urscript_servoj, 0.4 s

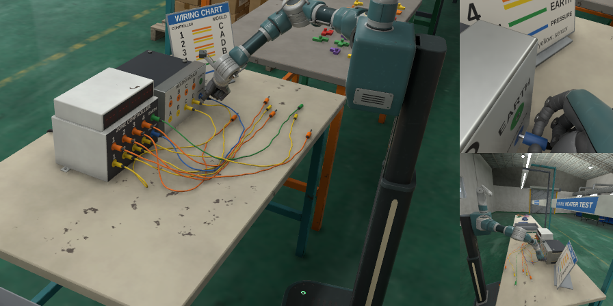R joints 83 44 -121 84 -130 68 -8, 613 -316 889, 48 11 -87, -14 -97 -20, 2, tips 18 35 105, 21 58 108, 7 45 63, -10 43 56, -22 42 51. Torso joints 803. Base. Camera 106 1688 1948, 16 -83 -53, -97 -24 7
servoj([1.4498, 0.7657, -2.1034, 1.4696, -2.2705, 1.1844, -0.1472])
rq_move(251)
set_thumb([0.018, 0.035, 0.105])
set_index([0.021, 0.058, 0.108])
set_middle([0.007, 0.045, 0.063])
set_ring([-0.010, 0.043, 0.056])
set_little([-0.022, 0.042, 0.051])
set_torso([0.803])
set_base([0.000, 0.000, 0.0000])

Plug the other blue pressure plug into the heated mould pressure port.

servoj([1.4469, 0.7437, -2.0951, 1.4378, -2.2576, 1.1804, -0.1625])
rq_move(255)
set_thumb([0.023, 0.058, 0.091])
set_index([0.024, 0.035, 0.091])
set_middle([0.007, 0.045, 0.062])
set_ring([-0.011, 0.042, 0.056])
set_base([0.000, 0.000, 0.0006])
